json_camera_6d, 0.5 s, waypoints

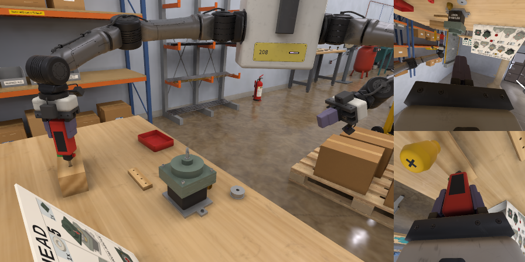R -384 2 665, -3 92 40, 100 2 2, 42. L 365 -31 674, -89 46 -4, 24 40 -88, 0. Base. Camera 467, 2 -91 -41
{"right": {"position": [-0.384, 0.002, 0.665], "rotation": [-0.016, -0.402, 0.916, 1.000, 0.017, 0.025], "gripper": 0.042}, "left": {"position": [0.365, -0.031, 0.674], "rotation": [0.392, 0.794, 0.465, 0.245, 0.397, -0.885], "gripper": 0.000}, "base": [0.000, 0.000, 0.000]}

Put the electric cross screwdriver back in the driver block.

{"right": {"position": [-0.384, 0.003, 0.666], "rotation": [-0.016, -0.403, 0.915, 1.000, 0.017, 0.024], "gripper": 0.060}, "left": {"position": [0.365, -0.031, 0.674], "rotation": [0.392, 0.794, 0.465, 0.245, 0.397, -0.884], "gripper": 0.000}, "base": [0.000, 0.000, 0.000]}
